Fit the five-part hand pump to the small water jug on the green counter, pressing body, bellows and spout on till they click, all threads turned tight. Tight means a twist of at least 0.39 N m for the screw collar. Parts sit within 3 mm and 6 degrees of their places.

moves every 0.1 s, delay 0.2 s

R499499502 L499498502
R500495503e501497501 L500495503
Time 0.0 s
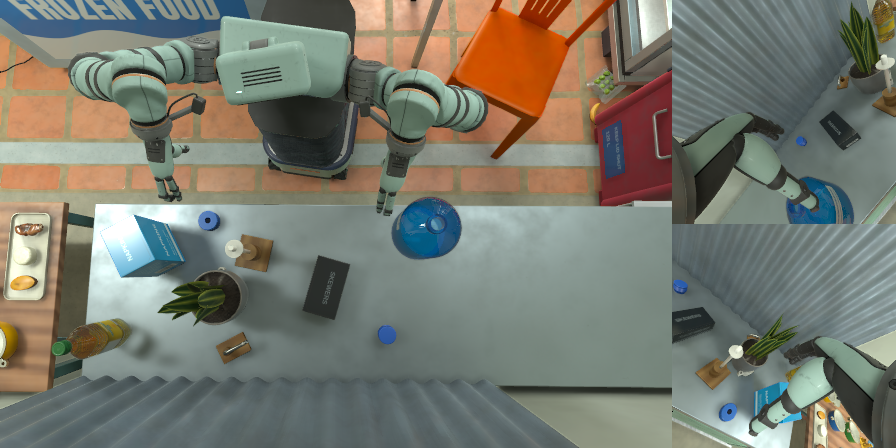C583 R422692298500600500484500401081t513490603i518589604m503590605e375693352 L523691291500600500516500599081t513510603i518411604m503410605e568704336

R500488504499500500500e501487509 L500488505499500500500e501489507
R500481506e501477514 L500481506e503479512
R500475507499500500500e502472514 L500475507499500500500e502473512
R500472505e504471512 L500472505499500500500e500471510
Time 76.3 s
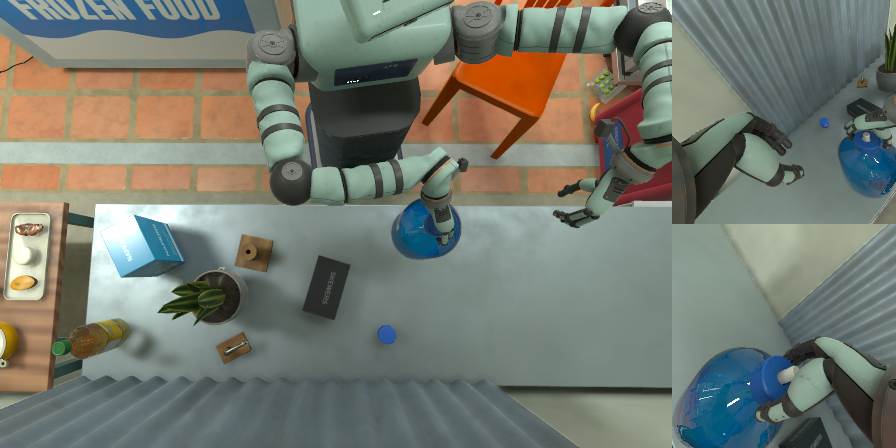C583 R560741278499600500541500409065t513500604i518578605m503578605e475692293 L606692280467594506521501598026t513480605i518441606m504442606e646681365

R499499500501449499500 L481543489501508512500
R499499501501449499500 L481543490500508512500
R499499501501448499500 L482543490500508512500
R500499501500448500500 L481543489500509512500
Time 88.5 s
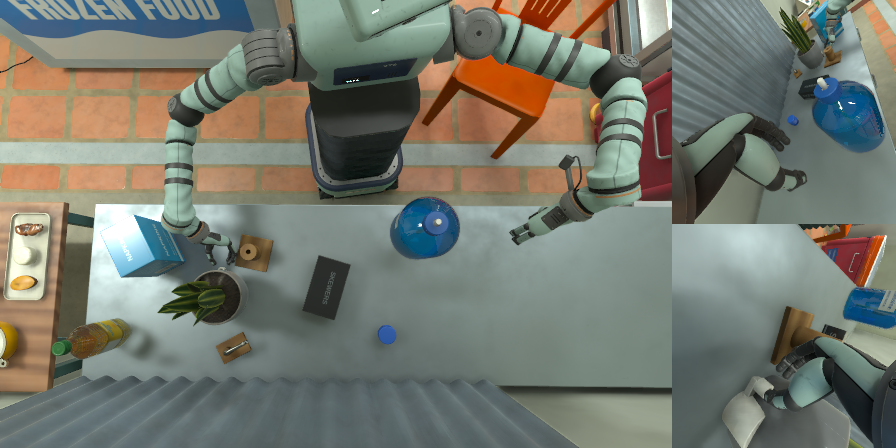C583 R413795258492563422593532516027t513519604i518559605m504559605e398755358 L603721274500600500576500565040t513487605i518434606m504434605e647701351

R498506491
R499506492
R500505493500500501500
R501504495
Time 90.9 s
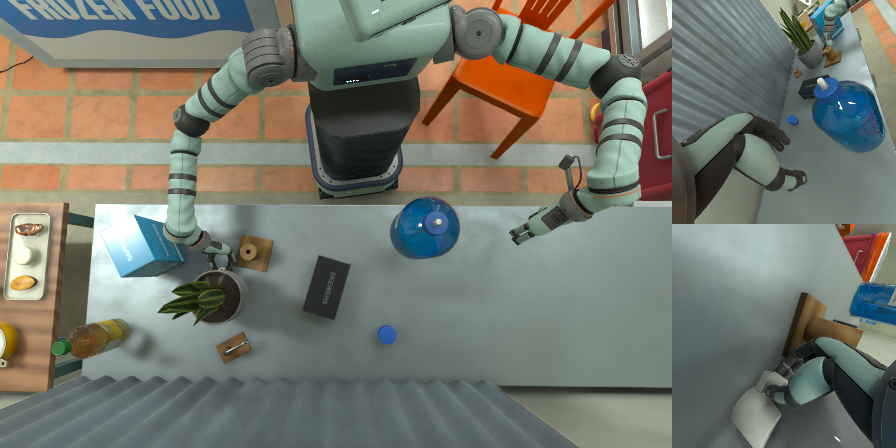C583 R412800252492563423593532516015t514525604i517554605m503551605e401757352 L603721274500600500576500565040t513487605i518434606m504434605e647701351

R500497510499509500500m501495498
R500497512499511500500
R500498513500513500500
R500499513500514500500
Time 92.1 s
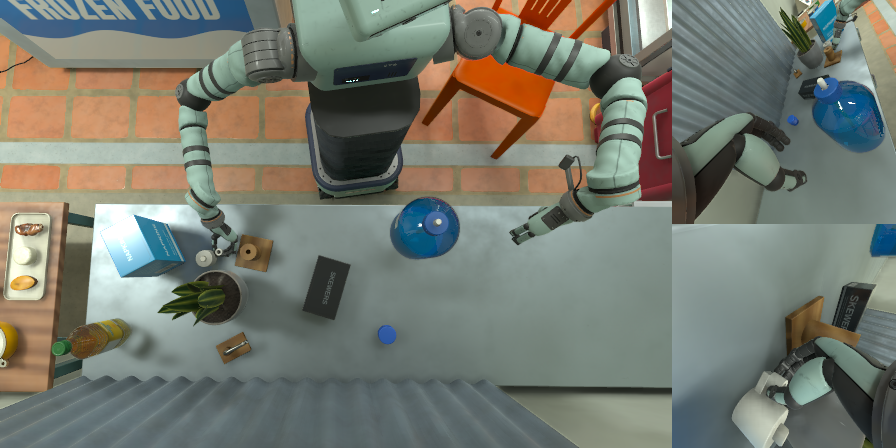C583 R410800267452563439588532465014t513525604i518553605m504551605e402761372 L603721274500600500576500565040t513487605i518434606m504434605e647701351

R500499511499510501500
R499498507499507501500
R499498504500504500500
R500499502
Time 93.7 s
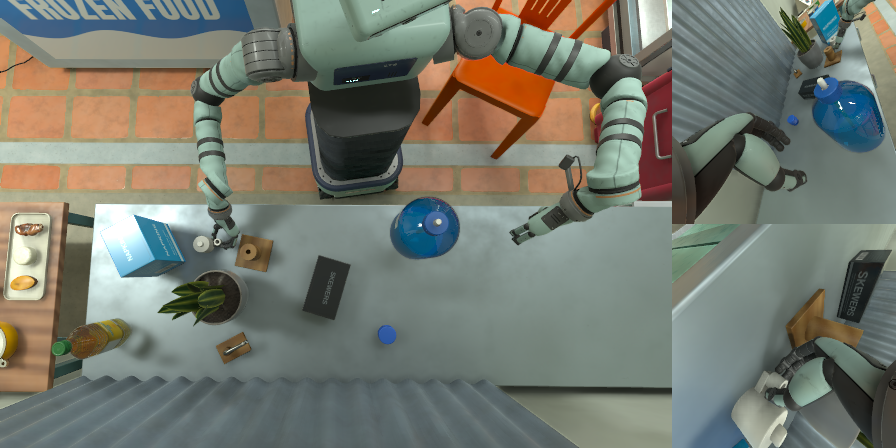C583 R410800273439562452577532444023t513521604i518557605m504555605e408768377 L603721274500600500576500565040t513487605i518434606m504434605e647701351

Rt500481500i500517500m500518500
Rt500482498i500517499m500518500
Rt500488498i500510499m500513500
Rt500494499i500507499
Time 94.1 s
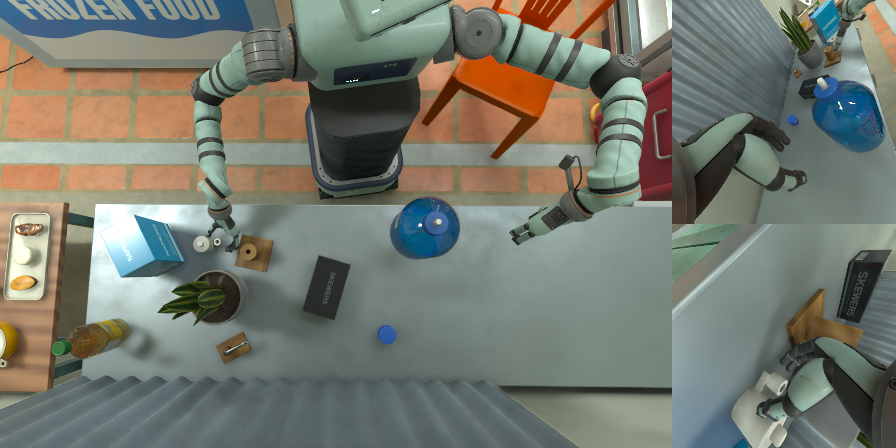C583 R410800273439562452577532444063t513501605i518577605m504577605e408768377 L603721274500600500576500565040t513487605i518434606m504434605e647701351

Ri501507498
Ri501507498
Ri502506498
Ri502505498
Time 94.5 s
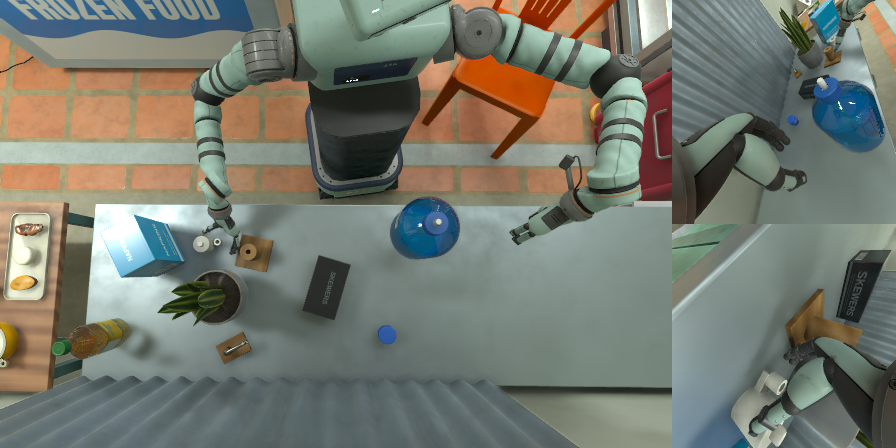C583 R410799273439562452577532444081t512489603i517587604m504589605e408768377 L603721274500600500576500565040t513487605i518434606m504434605e647702351

R501499502
R505495505i503503498
R508490507i503500500e503503502
R506487506501502497500i500498501 L500498502
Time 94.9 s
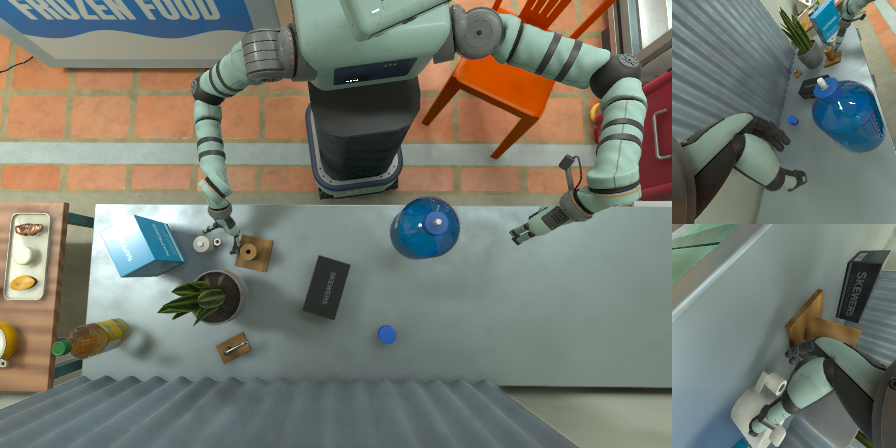C583 R410799274439562452577532444081t512490603i517592603m504589605e408768378 L603721274500600500576500565040t513487605i518434606m504434605e647702351

R504487504502505494500i499497502
R500484501503510490500
R497482499503514485500
R495480497504516483500
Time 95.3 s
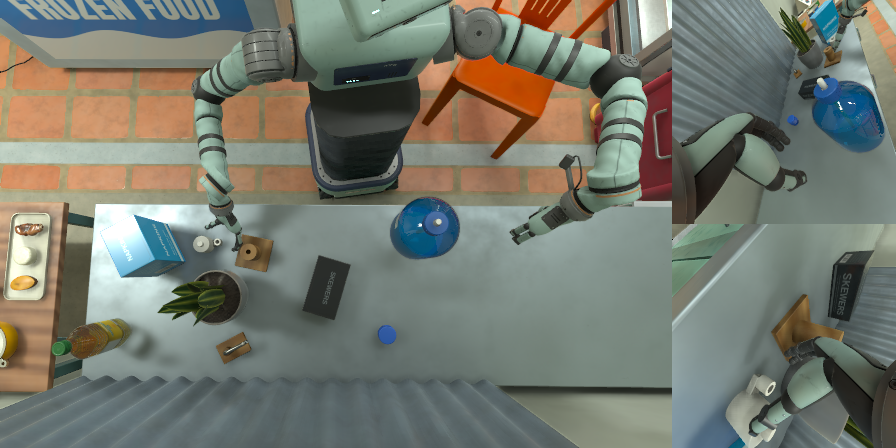C583 R413794276440567456575528441081t512490603i518591604m504589605e408768378 L603721274500600500576500565040t513487605i518434606m504434605e647702351

R493481497504516483500
R492483497504516482500
R491486497504516482500e497496486
R489489497504516482500e498497487
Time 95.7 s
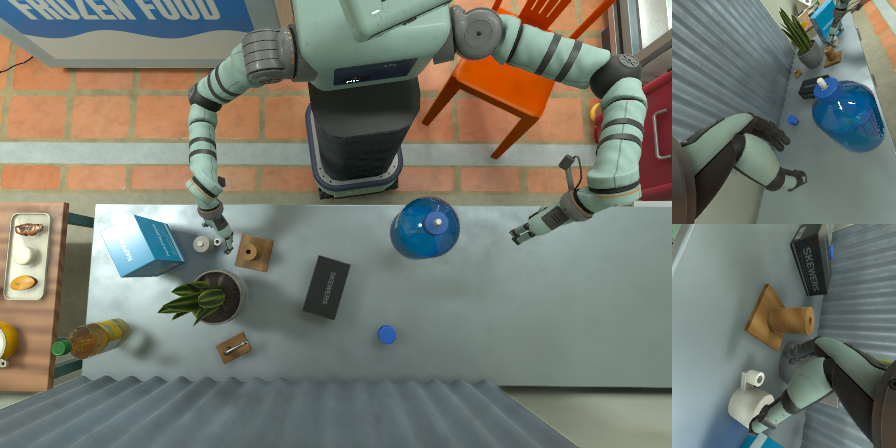C583 R411787275452584474564514425081t513490603i518589604m504589605e407767372 L603721274500600500576500565040t513487605i518434606m504434605e647702351

R486492496504516483500
R484496495504516483500
R483499495504516483500
R483501495504516483500
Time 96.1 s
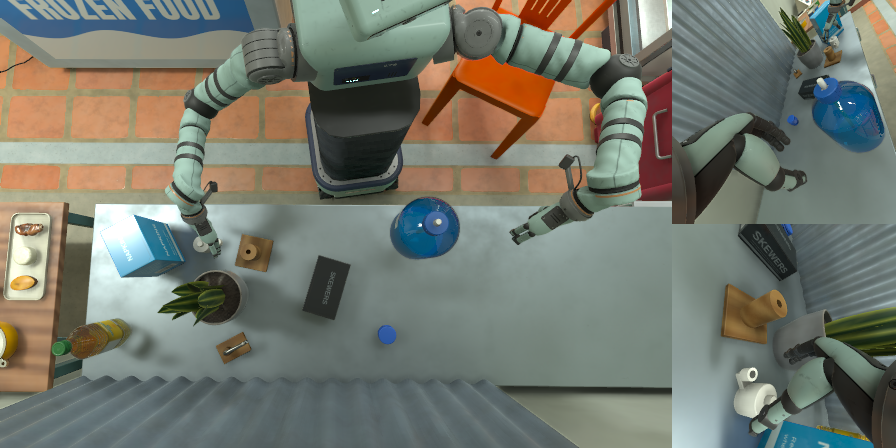C583 R406784274472596490546504411081t513490603i518589604m504589605e405765367 L603721274500600500576500565040t513487605i518434606m504434605e647701351

R484501495503514485500
R487501497502510489500
R492500499501507493500
R497499500501504497500
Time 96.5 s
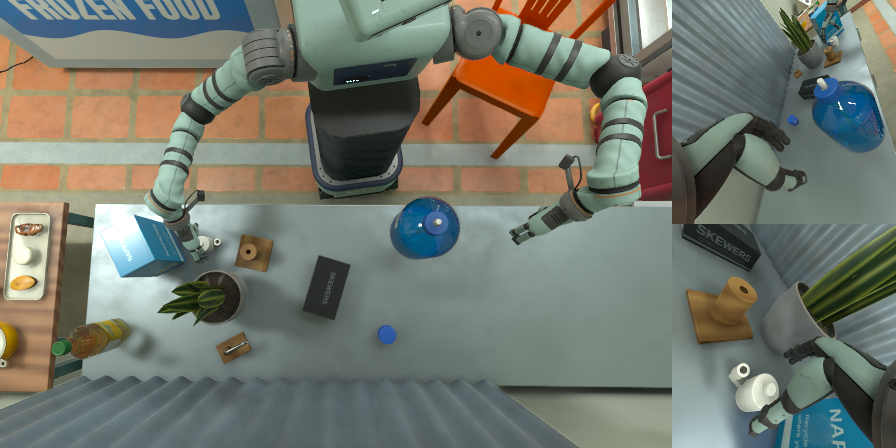C583 R399785271496600499526500403081t513490603i518589604m504589605e403762363 L603721274500600500576500565040t513487605i518434606m504434605e647701351

hold
R500498501
hold
hold
hold
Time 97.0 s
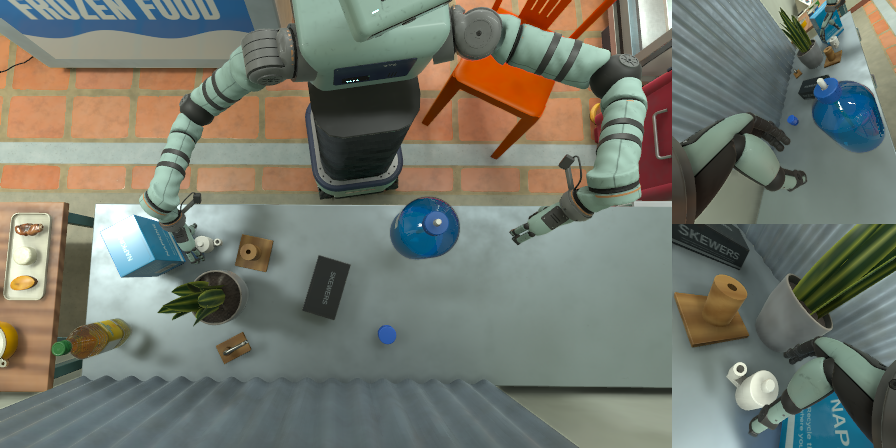C583 R398785271500600501521501402081t513490603i518589604m504589605e403762362 L603721274500600500576500565040t513487605i518434606m504434605e647701351

R501505500t500504501i500495501m500495500
R501511500e508509498
R500514500t500505501i500495501m500495500 L500499501
R500516500t500507500i500495500m500495500
R500517501t500506500i500495500m500495500
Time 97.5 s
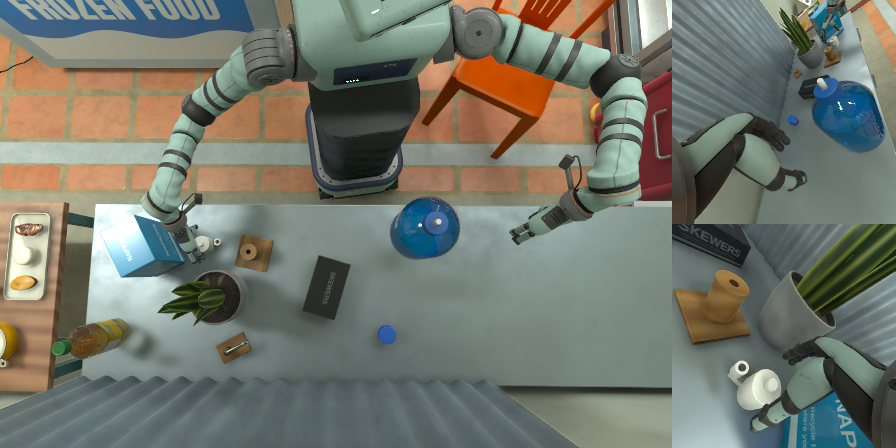C583 R398788271500600501521500402080t513492604i518585605m504586605e404764361 L603721274500600500576500565040t513487605i518434606m504434605e647702351

R500516501t500505500i500496500m500495500
R501514502t500505500i500496500m500495500
R501510501t500506500i500496500m500495500
R500505501i500496500m500495500
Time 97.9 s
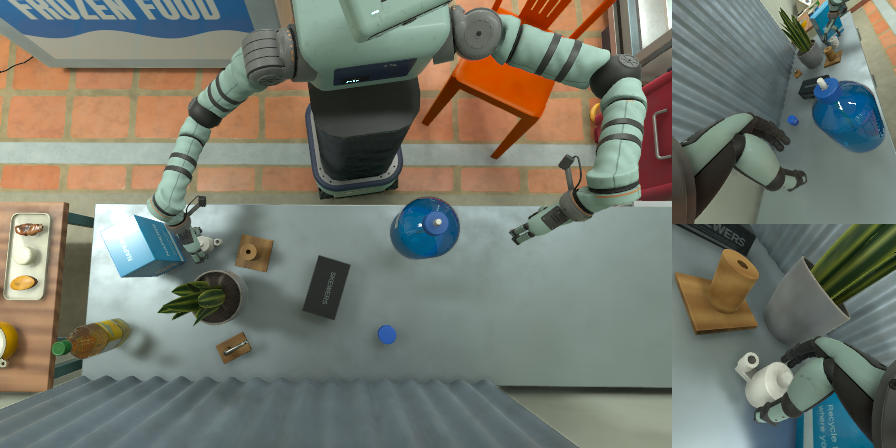C583 R398796271500600501521501402067t513500604i518579605m504580605e407767362 L603721274500600500576500565040t513487605i518434606m504434605e647702351

Rt500505500i500496500m500495500
Rt500505500i500496500m500495500
Rt500505500i500496500m500495500
Rt500505500i500496500m500495500
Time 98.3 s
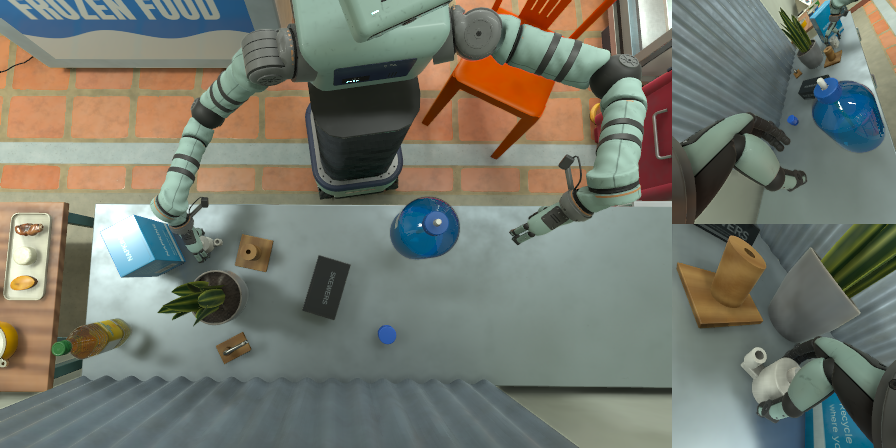C583 R398799271500600501521501402056t513505604i518574606m504574605e409768362 L603721274500600500576500565040t513487605i518434606m504434605e647702351

Rt500504500i500496500m500495500
Rt500504500i500495500m500495500
Rt500499500i500495500m499500500
Rt500501500i500499500m500499500
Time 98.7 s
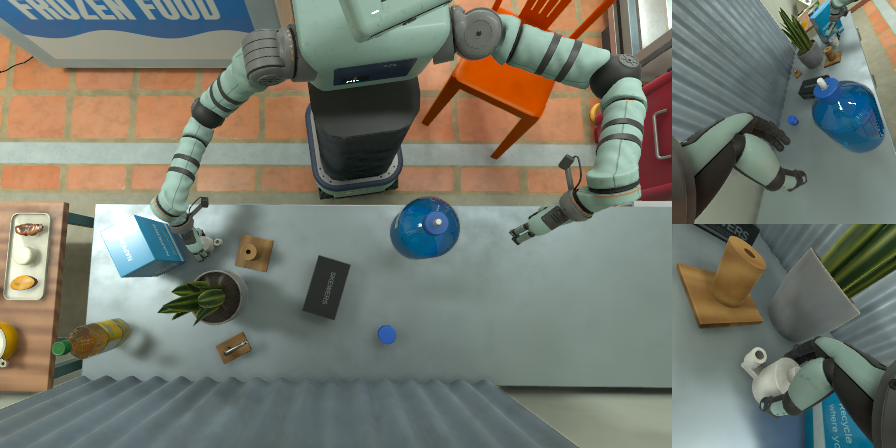C583 R398799271500600501521501402045t513510605i518568606m504568605e409768362 L603721274500600500576500565040t513487605i518434606m504434605e647702351

Rt501516498i500492499m500495499
Rt502532492i499482496m500489497
Rt504540486i499475493m500486496
Ri499475493m500485496
Rt504539485i499473492m501483495
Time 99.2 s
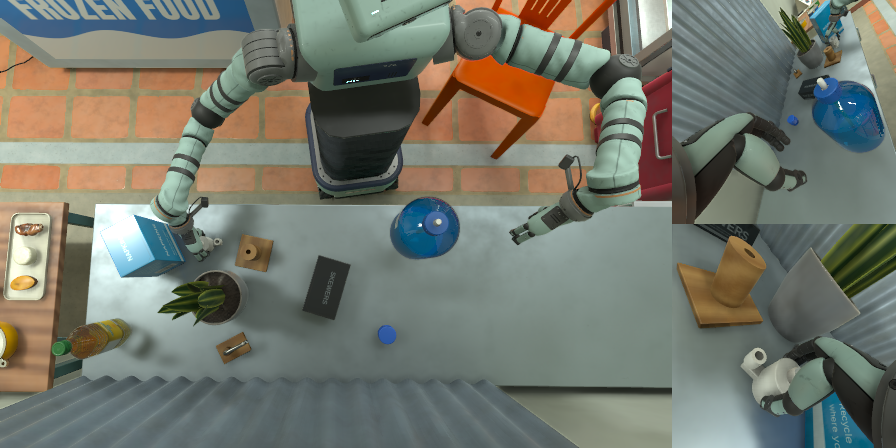C583 R398799271500600501521501402042t513512604i518566605m503567605e409768362 L603721274500600500576500565040t513487605i518434606m504434605e647702351

R500497501t503535488i499475493m501484496
R501489501500499500500t502528492i499480496m501487497
R504478501499498500500
R511467502499496500500i499481496e492491497
R520460502500493500500t502531491i499480495e490488494
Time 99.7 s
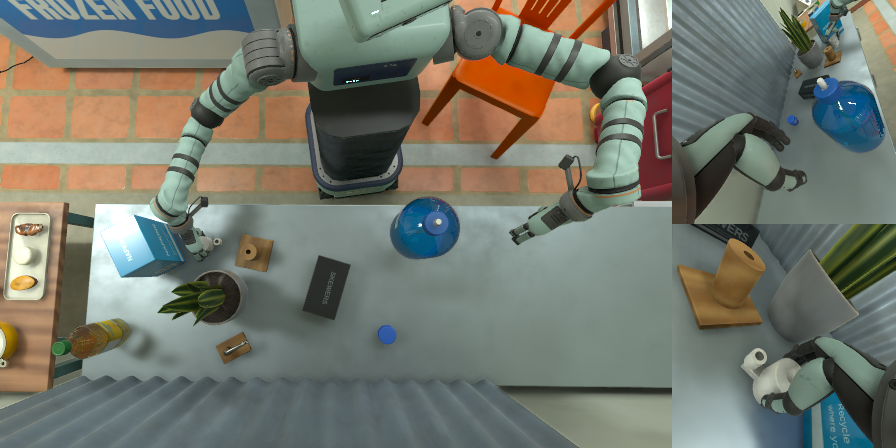C583 R398797271500600501522500402041t513513604i518566605m503567605e408767362 L603721274500600500576500565040t513487605i518434606m504434605e647702351

R530459502500492500500t503534489i499477494m501486497
R538462503500491500500t503538486i499474493m501484496
R542465503500491499500t503539485i499473492
R545468503501491499500e492487486
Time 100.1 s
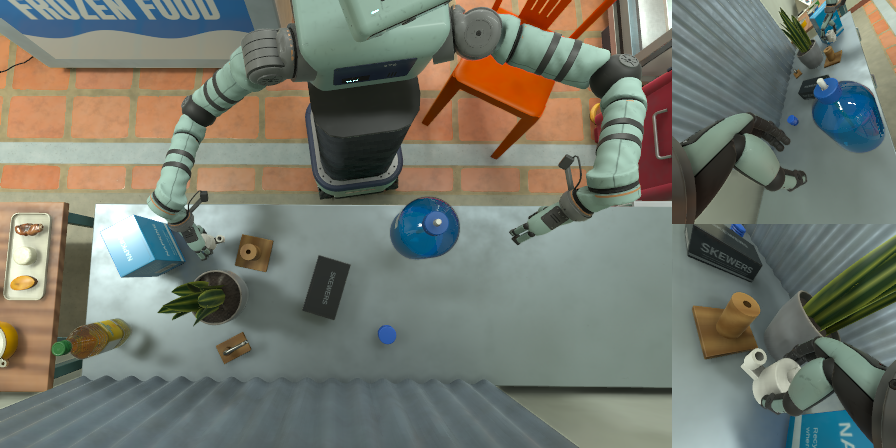C583 R407782271500600500530500405041t513513604i518566605m503567605e403762361 L603721274500600500576500565040t513487605i518434606m504434605e647701351

R546470503501491499500e494487482
R547471503500491499500e495486480
R548472504500491499500e496484477
R548473504500491499500e498484474
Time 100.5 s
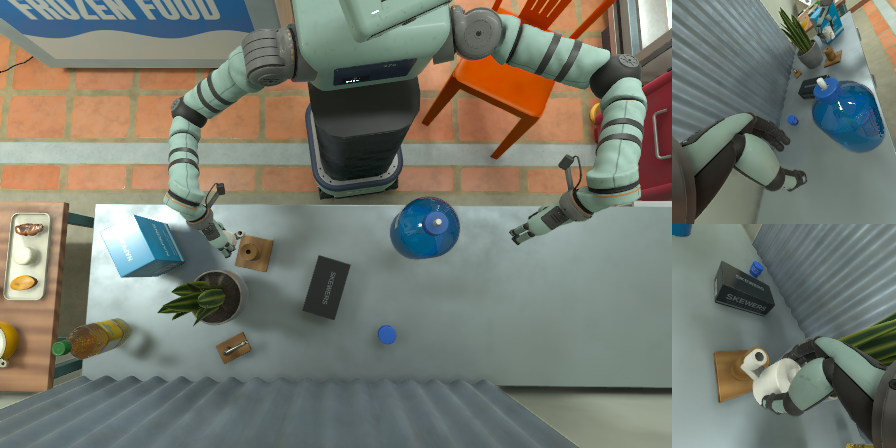C583 R426768272500600500543501410040t512513604i518566605m503567605e399756356 L603721274500600500576500565040t513487605i518434606m504434605e647702351

R549474503500491499500e501483470
R550476503500492499500e504483467
R550477504500492499500e507484464
R550477504500491499500e511484462
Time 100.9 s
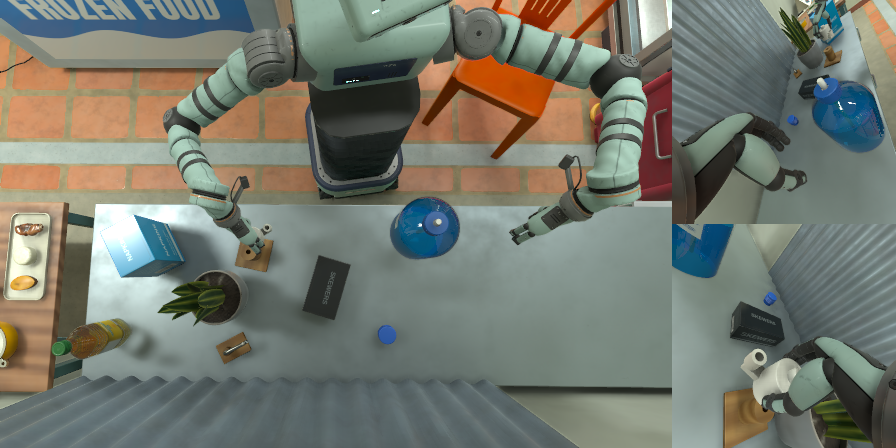C583 R447757273500600500555501416040t512513604i518566605m503567605e398748345 L603721274500600500576500565040t513487605i518434606m504434605e647701351

R550477503500491499500e516484460
R550478504499491499500e522486460
R551479504499491499500e527488460
R551479504500491499500e531487460
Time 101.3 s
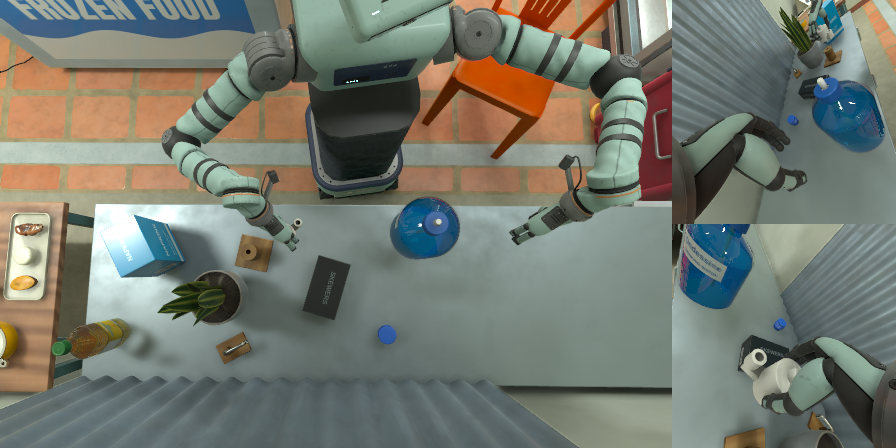C583 R469748274499600501565501424040t512513604i518566605m503567605e402740329 L603721274500600500576500565040t513487605i518434606m504434605e647701351

R552479504500491499500e535488461
R552480503500491499500t505539485m500483495e539489464
R551481503500491499500e542489467
R551481504500491499500e544489471
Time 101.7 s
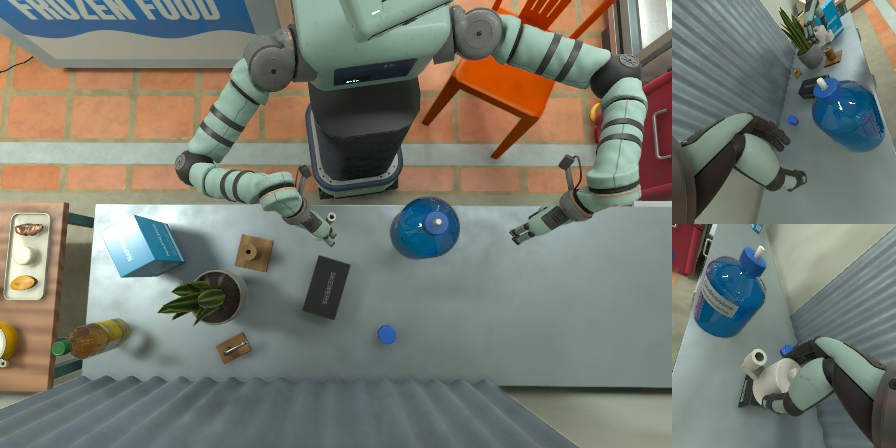C583 R492740276499600500574501433040t512513604i518566605m503567605e415734311 L603721274500600500576500565040t513487605i518434606m504434605e647701351

R552482505499491499500e547489474
R552482505499491499500e548489478
R552483504500492499500e550489482
R552483504500492499500e551489487
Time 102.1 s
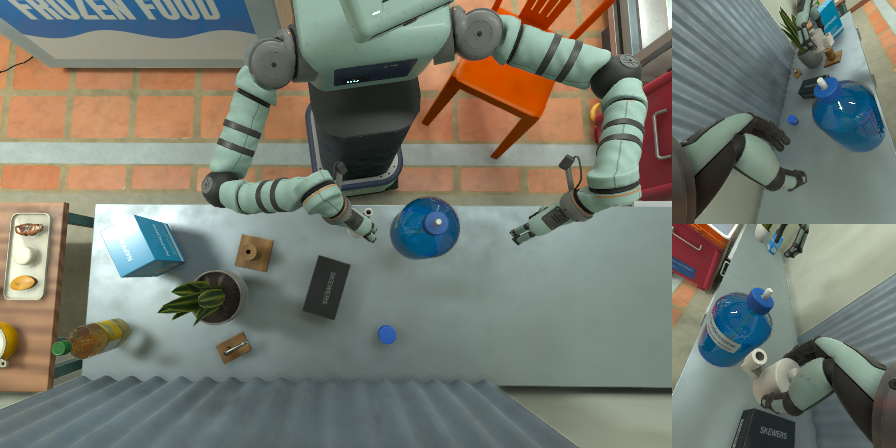C583 R514733277499600500583501444040t513513604i518566605m502567605e434728298 L603721274500600500576500565040t513487605i518434606m504434605e647701352

R552484504499491499500e551490491
R552485504499491499500e551491495
R550488504499492499500e549492499
R545491504499493499500e544493502
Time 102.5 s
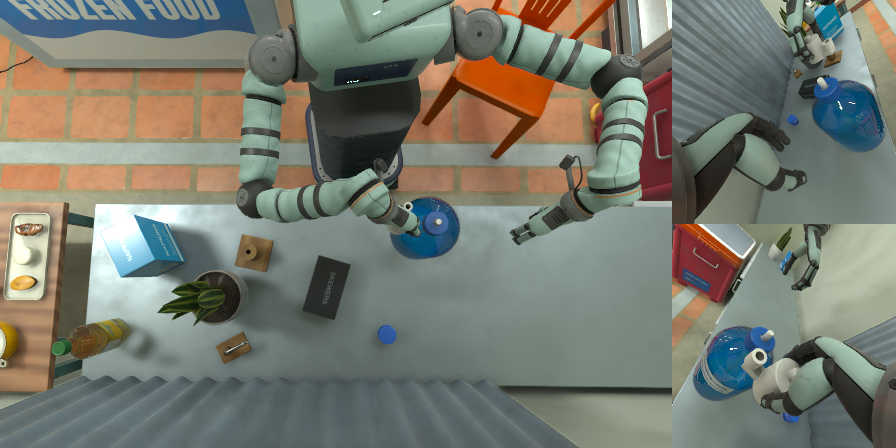C583 R538726278499600501589501455040t513513604i518566605m502566605e456722292 L603721274500600500576500565040t513487605i518434606m504434605e647701352

R534496504500494499500
R522499503499496499500
R510499502499498499500
hold
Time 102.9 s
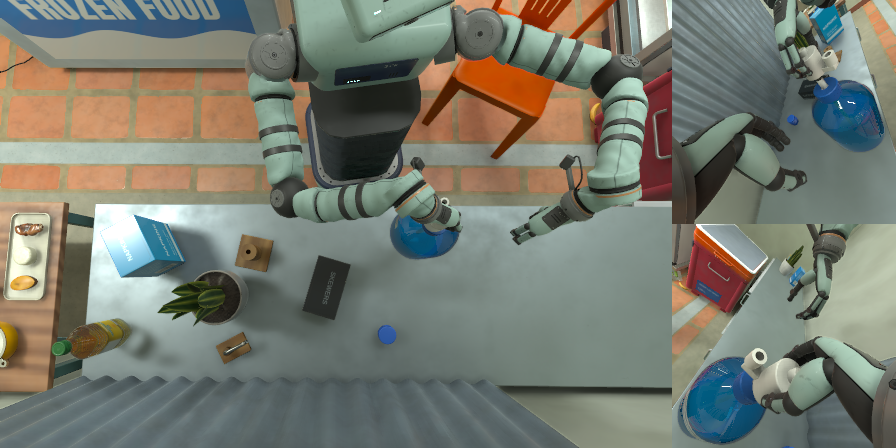C583 R557723279499600501594501465040t513513604i518566605m502566605e474719292 L604721274500600500576500565040t513487605i518434606m504434605e647701352

R499498501
hold
hold
hold
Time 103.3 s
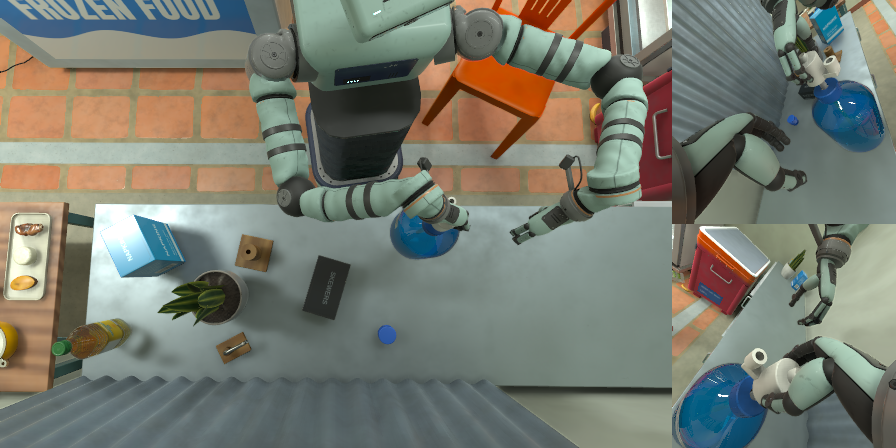C583 R560723279500600500594500467040t513513604i518566605m502566605e476719292 L603721274500600500576500565040t513487605i518434606m504434605e647701352

R498498501
R497498501
Rt503539485m502484495
hold
hold
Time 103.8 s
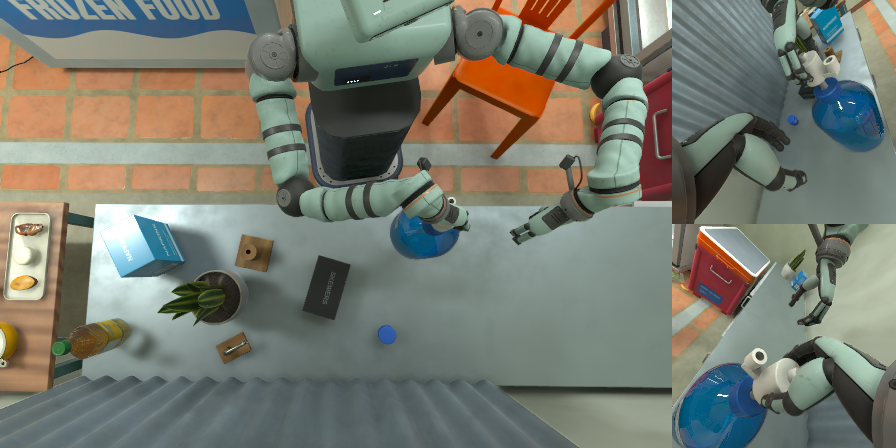C583 R560723279500600500594500467040t513513604i518566605m502566605e476719292 L603721274500600500576500565040t513487605i518434606m504434605e647701352

R498503502
R497508502
R497511501
R498512501
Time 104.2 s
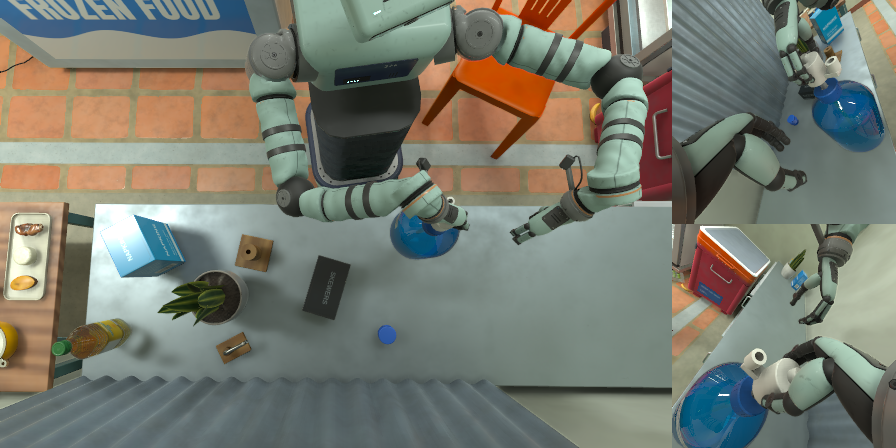C583 R560725279500600500594500467040t513513604i518566605m504567605e476719292 L603721274500600500576500565040t513487605i518434606m504434605e647701352

R499512502
R499510502
R499509501
R499508501
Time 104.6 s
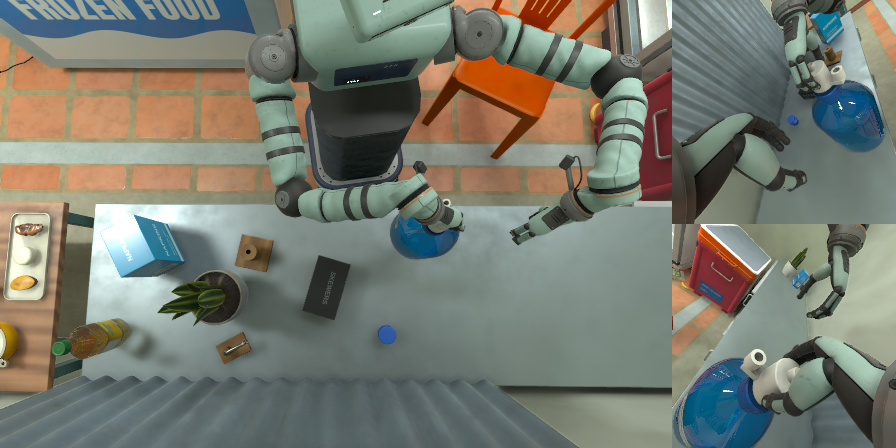C583 R559731279500600500594500467040t513513604i518565605m504567605e475724293 L603721274500600500576500565040t513487605i518434606m504434605e647701352

R499509502
R499512501
R499512501
hold
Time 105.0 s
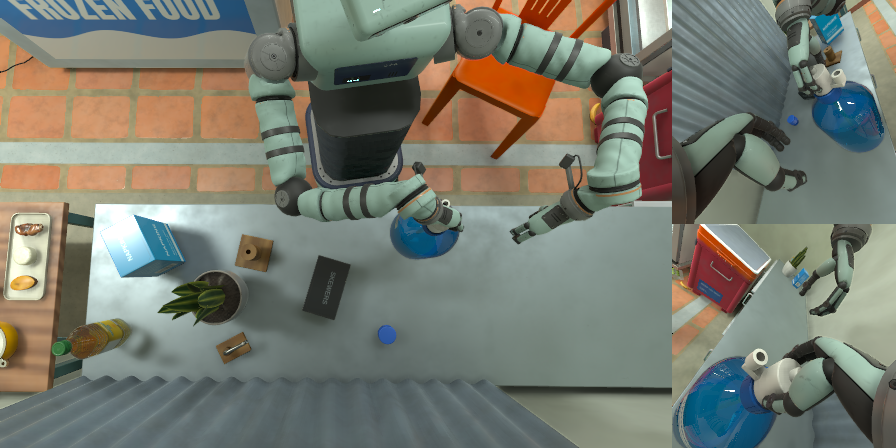C583 R559733279501600499594499466040t512513604i518565605m503567605e474726293 L603721274500600500576500565040t513487605i518434606m504434605e647701352

hold
hold
R498505500e502507502
R498499500
R499497500
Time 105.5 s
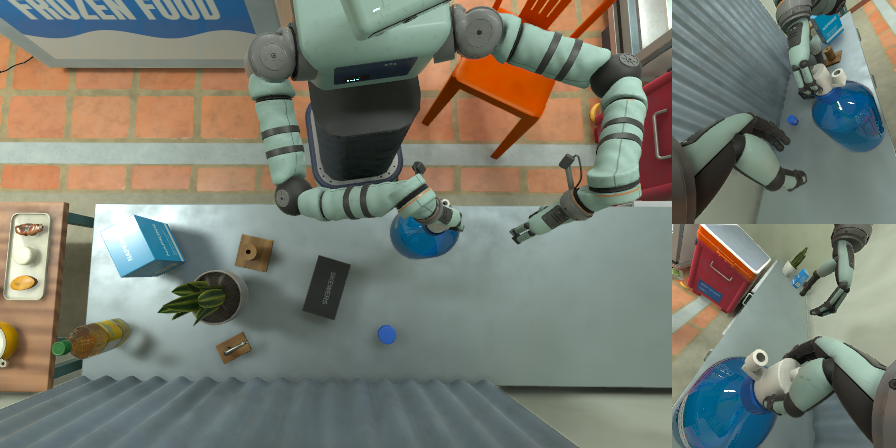C583 R559733279501600499594499466040t511513604i518565605m504567605e474726293 L603721274500600500576500565040t513487605i518434606m504434605e647702351

R498496501
R498496501
hold
hold
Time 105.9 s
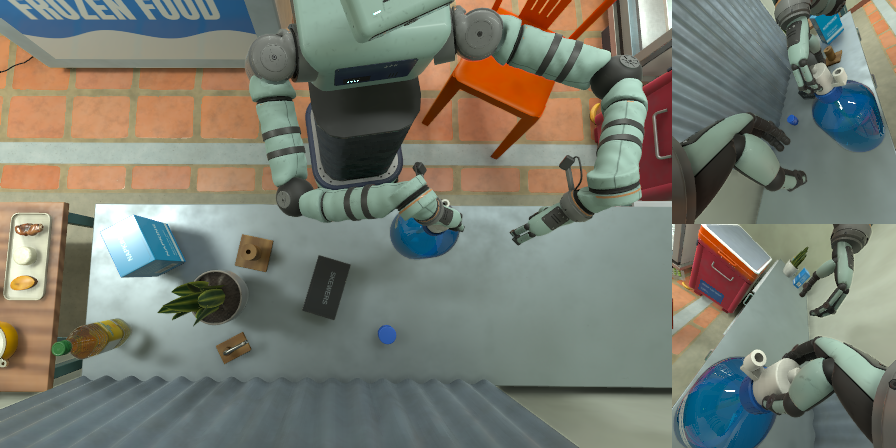C583 R559732279500600500594500467040t512513604i518565605m504567605e475726293 L603721274500600500576500565040t513487605i518434606m504434605e647702351

hold
R499497501t503531491i499480495m500488497
R499498501500501500500t501511498i500493499m500496499
Rt500499500i500501500m500501500
Rt500499500i500501500m500501500
Rt500499500i499502500m500502500
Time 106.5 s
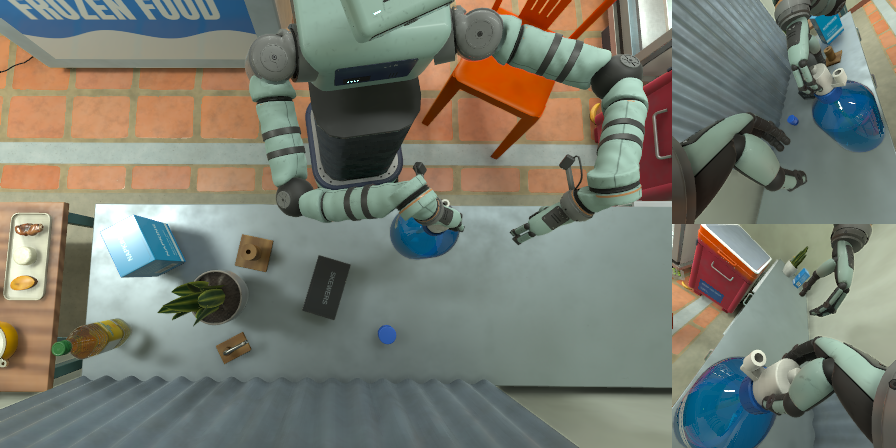C583 R559732279500600500594500467041t511513604i519565605m504567605e475726293 L603721274500600500576500565040t513487605i518434606m504434605e647701352

Rt501499500i500502500m500502500
Rt501495500i500505500m500505500
Rt501490500i500510500m500510500
Rt501489500i499512500m500512500
Rt501493500i499507500m500508500
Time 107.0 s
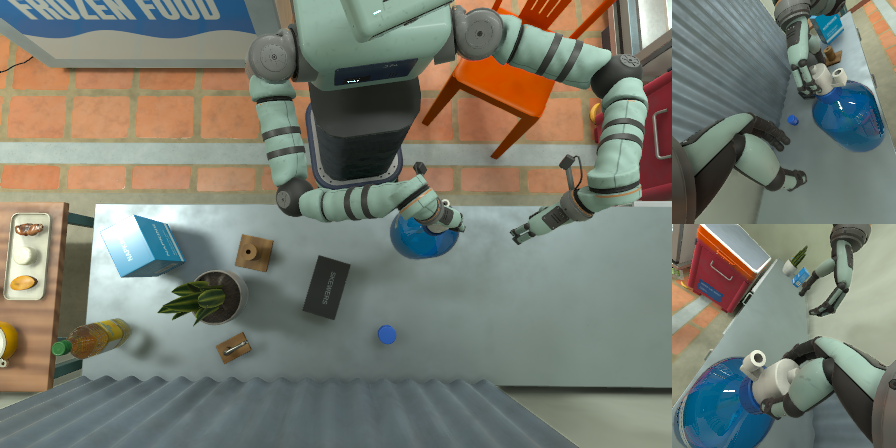C583 R559732279500600500594500466047t511509604i519568605m504570605e475726293 L603721274500600500576500565040t513487605i518434606m504434605e647701352

Rt501499500i499501500m500501500
R498494501t500496500i500504500m500503500 L504496499500499500500t500506500i500495500m500494500
R498487501t500491499i500508500m500509500 L512493497500497500500t500511500i500489500m500489500
R499481502t500491499i500508499 L523490493500494500500t500516500i500485500m500484500
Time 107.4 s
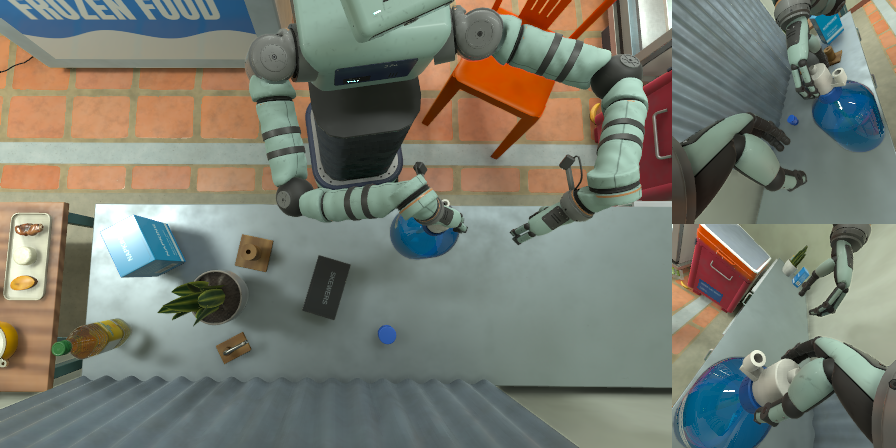C583 R559732279500600500594500466069t512499604i518580605m504581605e475726293 L603721274500600500576500565040t513487605i518434606m504434605e647701352

R499478502i500505499 L535487489500491499500t500518499i500486500m500483500
R497476501500501500500 L542487487500489499500i500490499m500487500
R495473502500502500500 L545489486500488500500i500493499
R487469505500504500500 L546491485500488500500
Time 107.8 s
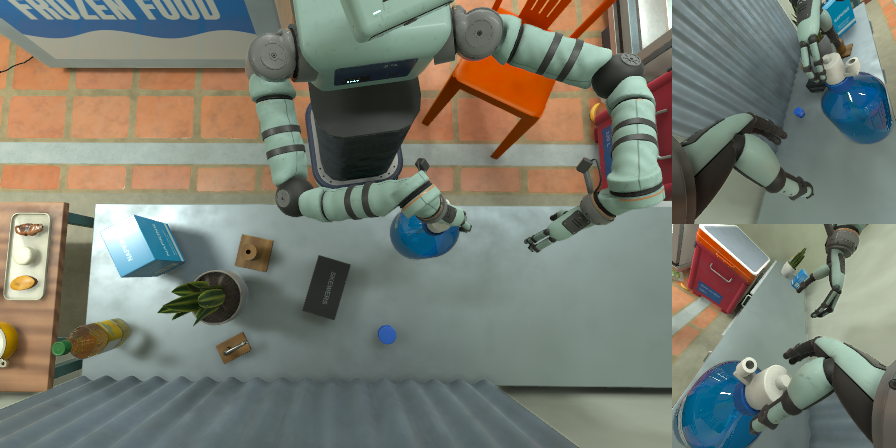C583 R559725279500600500594500466081t513490603i518588605m504590605e475720292 L614717270500600500570500571072t512503605i518418606m504418606e647700351

R476465508500506499500e485477496 L546493485500488499500
R467464510500506499500e477477497 L544494485499489499500
R461467512500506500500e471475498 L542495486499489498500
R458470514500507501500e466474501 L534496489500491498500
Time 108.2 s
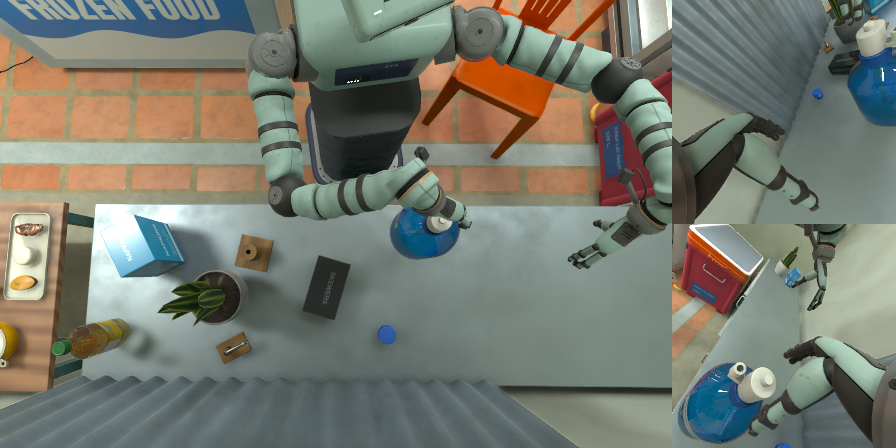C583 R554712281500600500592500460081t513490603i518589604m504590605e471710291 L635714263499600501556500583081t512509604i518412605m504411606e645699348

R457473515501507501500e463476503 L523498493500494499500
R456475515501506500500e461478506 L512498497499496499500
R454478515500506500500e461480509
R455479515500507501500e461481512 L500497501
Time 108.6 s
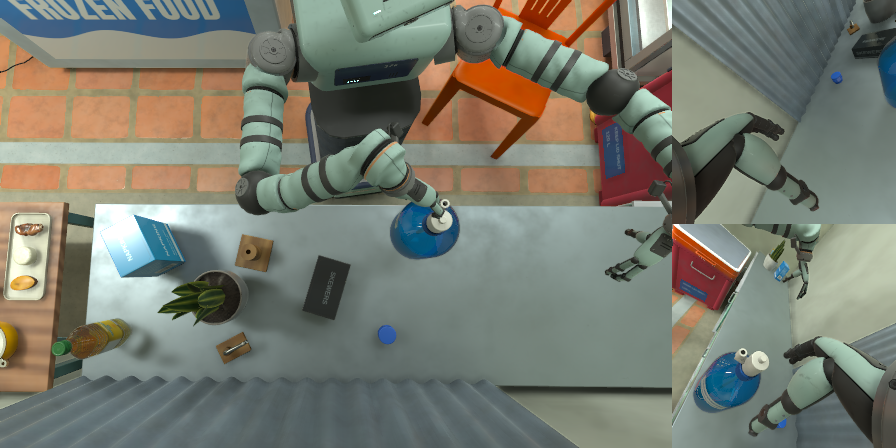C583 R536699286500600500587500451081t513490603i518589604m504590605e456698291 L651713258499600501545500589081t512509604i518412604m504411606e641697341

R458482514501506501500 L499498501
R465486511501505501500
R475491508501503500500
R486494505501502500500
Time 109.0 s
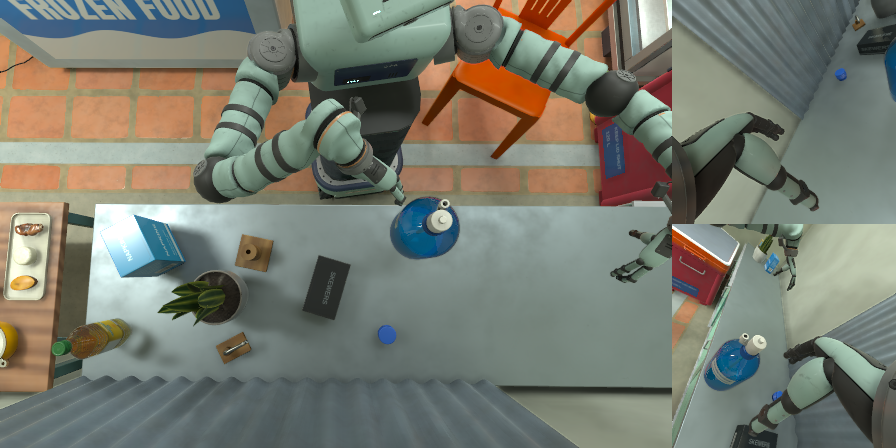C583 R517690293500600499582499443081t513490603i518589604m504590605e439689296 L652713258500600500544500590081t512509604i518412604m504411606e641697340

R494497502
hold
hold
hold
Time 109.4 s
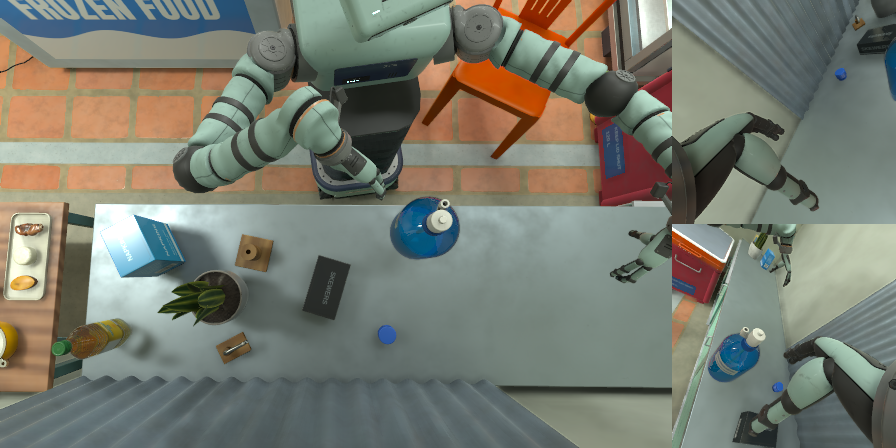C583 R511688295500600500580500440081t513490603i518589604m504590605e432687300 L652713257500600500544500590081t512509604i518412604m504411606e640697340

hold
hold
L497497502
hold
hold
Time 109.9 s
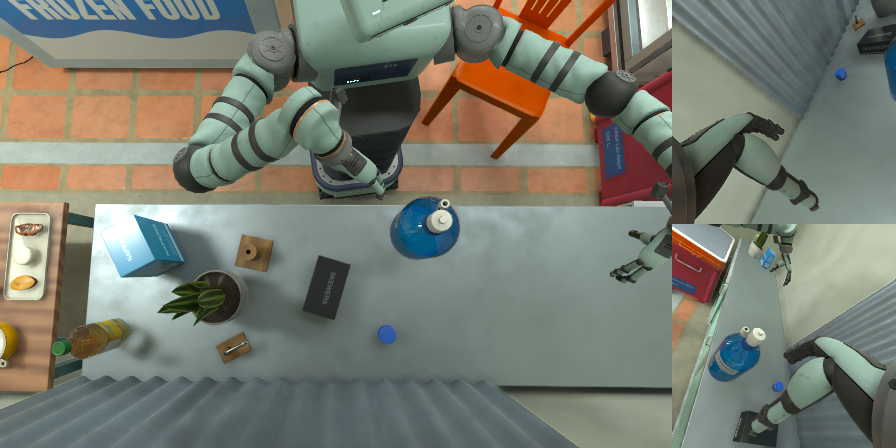C583 R511688295500600500580500440081t513490603i518589604m504590605e432687300 L652713257500600500544500590081t512509604i518412604m504411606e641697340

L498498501
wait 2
B500496499
B501488498
B502479497
B502470495
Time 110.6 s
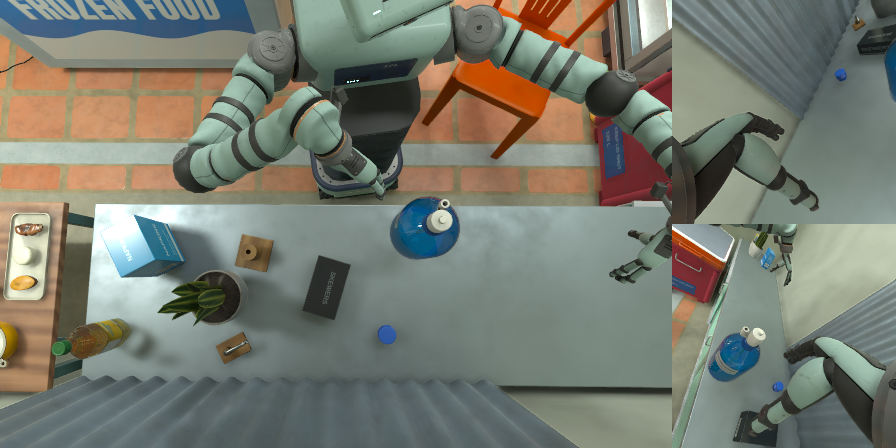C583 R511688295500600500580500440081t513490603i518589604m504590605e431687300 L651713257500600500544500590081t512509604i518412604m504411606e640697340

B502462493
B503456492
B504450491
B504444490
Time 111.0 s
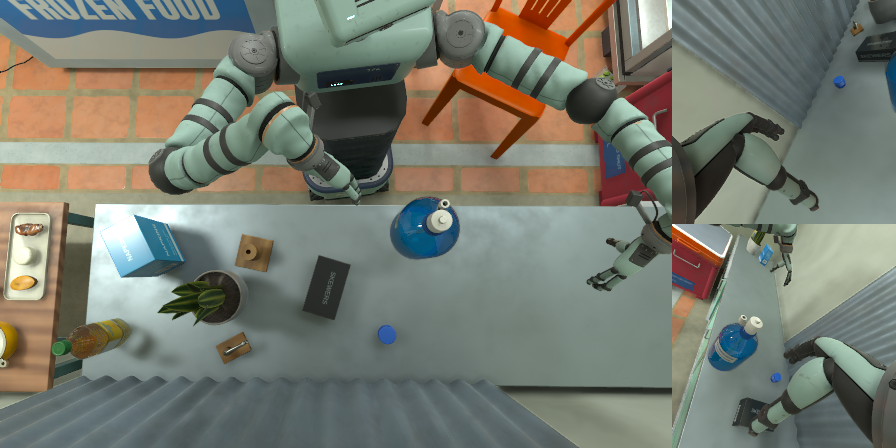C583 R496688292500600500579500439081t513490603i518589604m504590605e417687299 L636713253500600500545500589081t512509604i518412604m504411606e627697336

B504439489
B504436488
B504434488
B504432488
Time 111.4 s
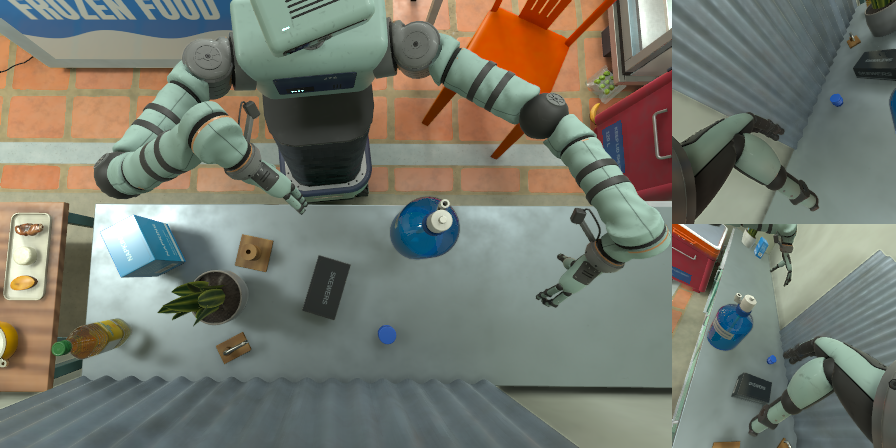C583 R469688288500600501577500436081t513490603i518589604m504590605e390687297 L608713244500600500548500588081t512509604i518412604m504411606e601697328

B504432488
B504433488
B504435488
B504438489
